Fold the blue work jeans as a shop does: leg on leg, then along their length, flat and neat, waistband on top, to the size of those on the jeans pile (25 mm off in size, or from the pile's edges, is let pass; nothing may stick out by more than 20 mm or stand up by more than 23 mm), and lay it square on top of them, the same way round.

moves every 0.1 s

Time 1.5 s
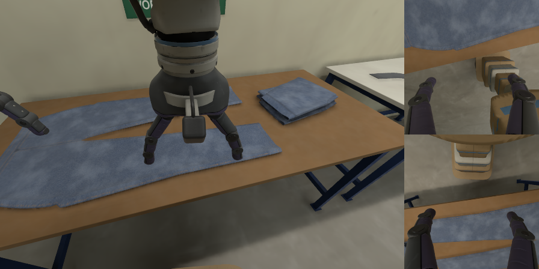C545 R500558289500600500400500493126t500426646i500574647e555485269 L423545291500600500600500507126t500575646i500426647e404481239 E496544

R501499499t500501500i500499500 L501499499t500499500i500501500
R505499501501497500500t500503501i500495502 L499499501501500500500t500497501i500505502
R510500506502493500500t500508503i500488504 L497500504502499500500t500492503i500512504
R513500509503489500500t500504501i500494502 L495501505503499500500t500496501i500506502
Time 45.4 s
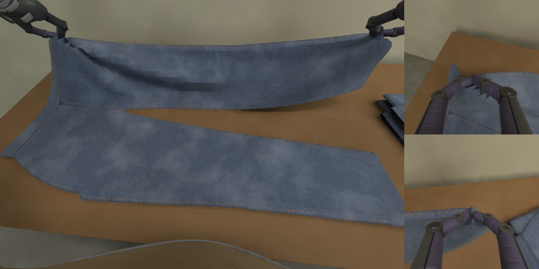C555 R612549355520568571596500473000t500491643i500508643e626508261 L399557372483574565597501525000t500510645i500495644e386514280 E506554

R500495496 L499494496
R500491492e498493497 L497491492
R500488488e498489493 L497489488e498492493
R499487486e498488491 L498489486e498489491
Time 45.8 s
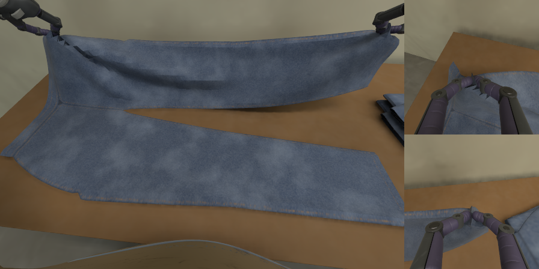C555 R612546352520568571596500473000t500491643i500508643e626505258 L398555369483574565597500525000t500510645i500495644e385512278 E506554

R499486484e499487489 L499489485500500499500e497490490
R499485481e499486487 L499490483e496490489
R499485479e500486486 L498490482e497490488
R499484477e500487484 L498489480e496491488
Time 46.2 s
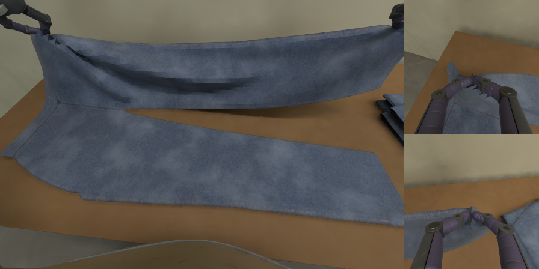C555 R611539344520568571596500473000t500491643i500508643e627500252 L397550361484574565597500525000t500510645i500495644e382508272 E506554

R499484475e500488483 L498490479e495492487
R498486475e501491485 L498491479e496493487
R498488476e501494486 L498492480e496493487
R499489476e501494485 L498493480
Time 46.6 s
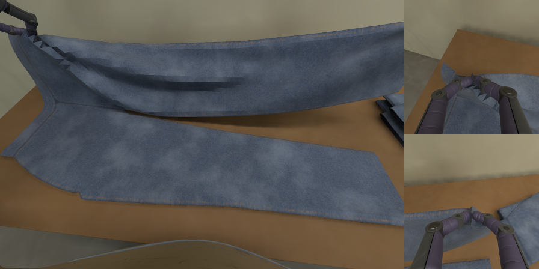C555 R610534334520567571596500473000t500491643i500508643e628496244 L396547353484574565597500525000t500510645i500495644e379505265 E506554

R499491478e500493485 L499494482
R499492480e500494487 L499495484
R499494483 L499496486
R500495486 L499497489
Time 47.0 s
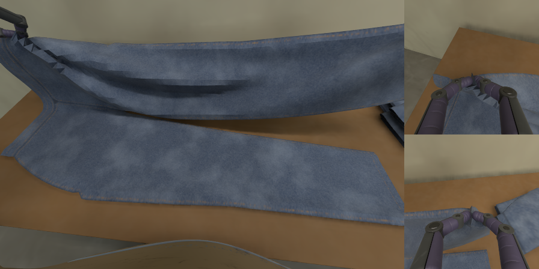C555 R610531326520568571596500473000t500491643i500508643e629494237 L396546347483574565597500525000t500510645i500495644e377506261 E506554

R500497492 L500498494
L500498497
hold
hold
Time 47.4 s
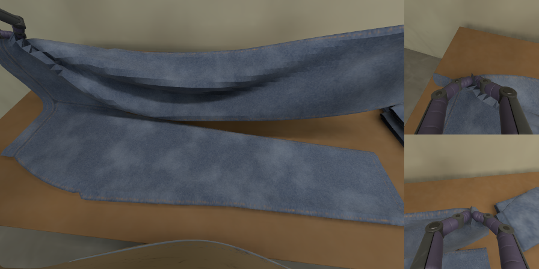C555 R610531325520568571596500473000t500491643i500508643e629494236 L395546346483574565597500525000t500510645i500495644e376506261 E506554

hold
hold
hold
hold
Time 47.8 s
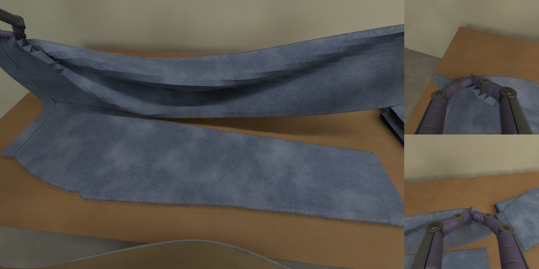C555 R610531325520568571596500473000t500491643i500508643e629494236 L395546346483574565597500525000t500510645i500495644e376506261 E506554

hold
hold
hold
hold
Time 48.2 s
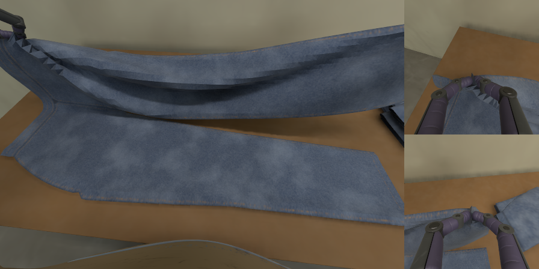C555 R610531325520568571596500473000t500491643i500508643e629494236 L395546346483574565597500525000t500510645i500495644e376506261 E506554

hold
hold
hold
hold
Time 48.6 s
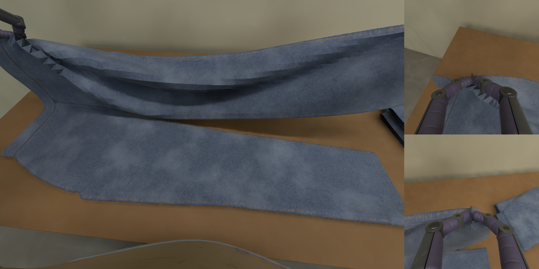C555 R610531325520568571596500473000t500491643i500508643e629494236 L395546346483574565597500525000t500510645i500495644e376506261 E506554

hold
hold
hold
hold
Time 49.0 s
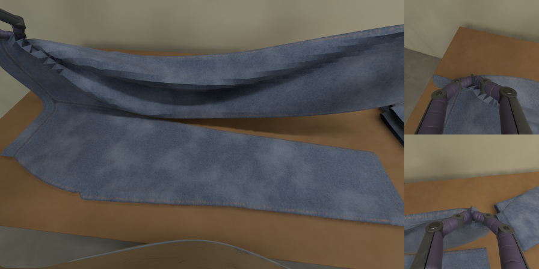C555 R610531325520568571596500473000t500491643i500508643e629494236 L395546346483574565597500525000t500510645i500495644e376506261 E506554

hold
hold
hold
hold
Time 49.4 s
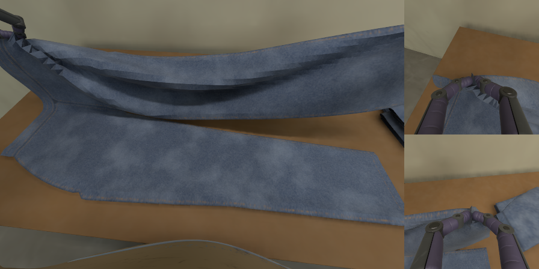C555 R610531325520568571596500473000t500491643i500508643e629494236 L395546346483574565597500525000t500510645i500495644e376506261 E506554

hold
hold
hold
hold
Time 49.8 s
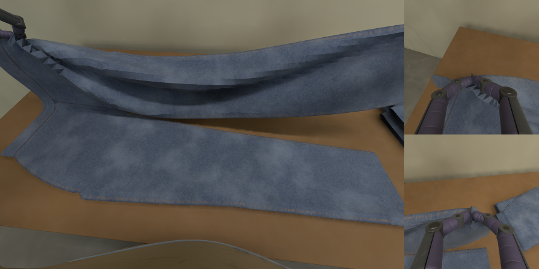C555 R610531325520568571596500473000t500491643i500508643e629494236 L395546346483574565597500525000t500510645i500495644e376506261 E506554

hold
hold
hold
hold
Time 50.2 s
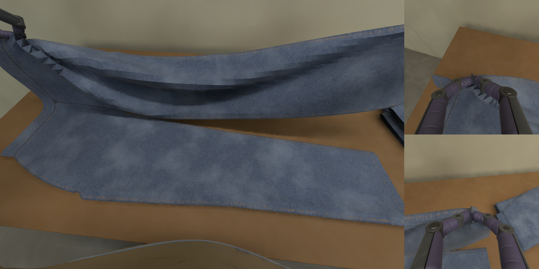C555 R610531325520568571596500473000t500491643i500508643e629494236 L395546346483574565597500525000t500510645i500495644e376506261 E506554

hold
hold
hold
hold
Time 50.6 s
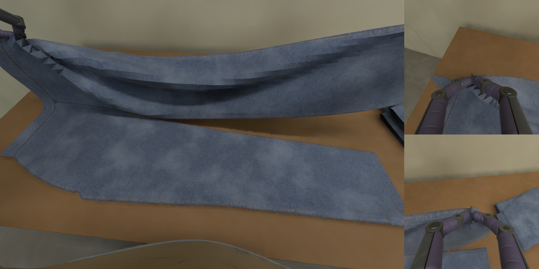C555 R610531325520568571596500473000t500491643i500508643e629494236 L395546346483574565597500525000t500510645i500495644e376506261 E506554

R502498498 L499498499
R503498498 L498498499
R504498498 L497498499
R504498498 L497498499
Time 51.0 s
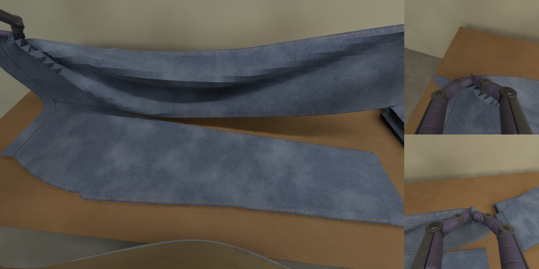C555 R611531325520568571596500473000t500491643i500508643e630494236 L394546346484574565597500525000t500510645i500495644e376506261 E506554

R505499498 L497498499
R505499498 L497498499
R505499498 L497498499501499501500
R504498498 L497498499
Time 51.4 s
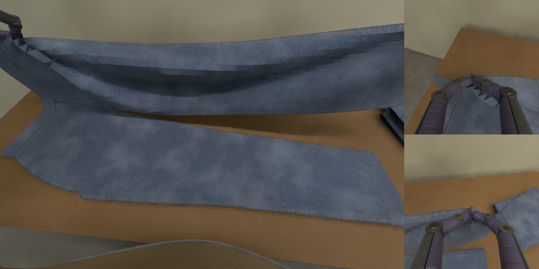C555 R612531324520568571596500473000t500491643i500508643e631495235 L393546346483574565597500525000t500510645i500495644e375507260 E506554

R504498498 L497498499
R504498498i500463473 L497498499
R505499499 L497498499
R505499498 L497498499
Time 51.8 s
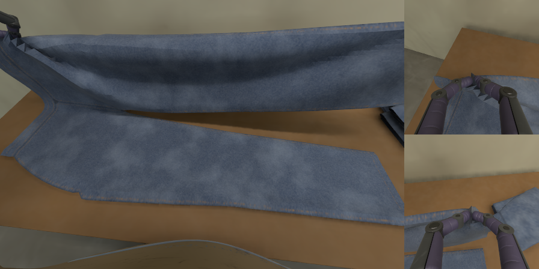C555 R614531324520568571596500473000t500491643i500508643e631496235 L392546346483574565597500526000t500511645i500495644e375507260 E506554

R503499498
hold
hold
hold
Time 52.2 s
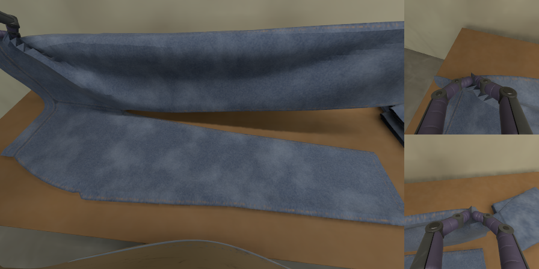C555 R615531324520568571596500473000t500491643i500507643e632496235 L392546346483574566597500526000t500511645i500495644e375508260 E506554

hold
hold
hold
hold
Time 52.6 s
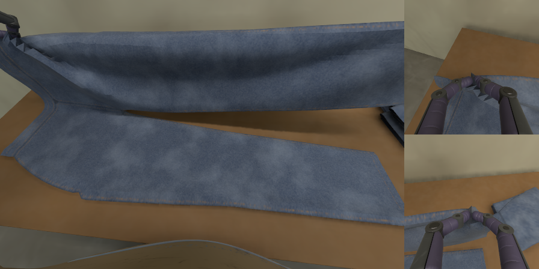C555 R615531324520568571596500473000t500491643i500507643e632496235 L392546346483574566597500526000t500511645i500495644e375508260 E506554

hold
hold
hold
hold
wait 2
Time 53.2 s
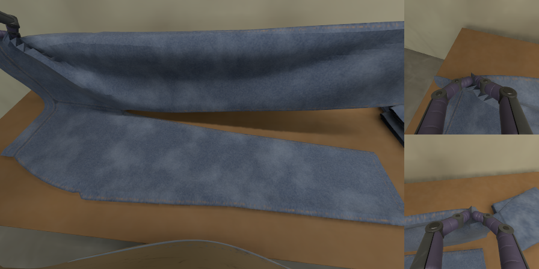C555 R614531324520568571596500473000t500491643i500507643e632496235 L392546346483574566597500526000t500511645i500495644e375508260 E506554

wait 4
R501499500 L499498500 B499500500
R501499501 L499498501 B498500500
R501499501 L500498502 B497500500
R502498503 L500498503 B495500500
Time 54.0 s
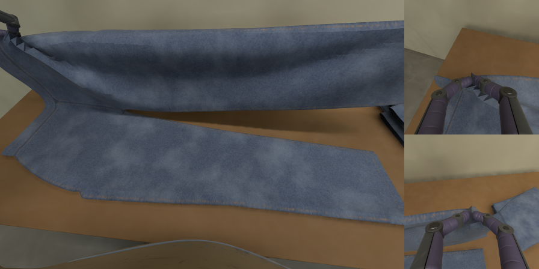C555 R615531325520568571596500473000t500491643i500507643e631496235 L392546347483574565597500526000t500511645i500495644e375507260 E506554

R502498505 L500498505e504495503 B494500500
R501498505 L500498505 B493500500
R502499507 L500499507 B492500500
R502499508 L500499508 B491500500
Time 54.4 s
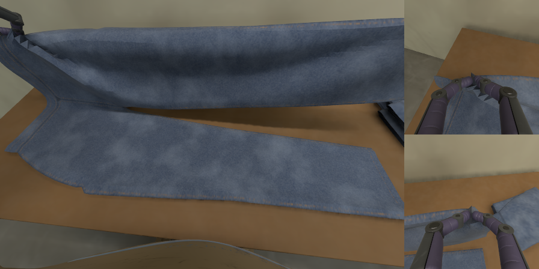C555 R615531328520568571596500473000t500491643i500507643e630496237 L392546350483574565597500526000t500511645i500495644e377506262 E506554

R502499509 L500498509 B490500500
R502499509 L501498510 B488500500
R502499510 L501498511 B487500500
R502498511 L500498511 B487500500
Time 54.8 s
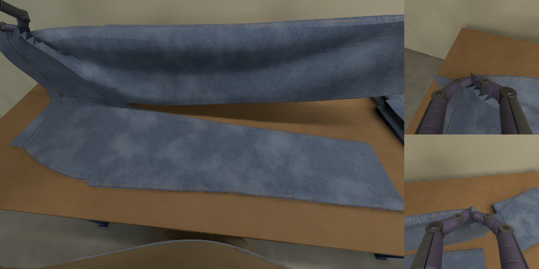C555 R615531333520568571596500473000t500491643i500507643e629495240 L392546355483574565597500526000t500511645i500495644e379505265 E506554

R503499513 L501498512 B487500500
R503499515 L501499514 B485500500
R503498513 L501498514 B485500500
R502498513 L501498514 B484500500
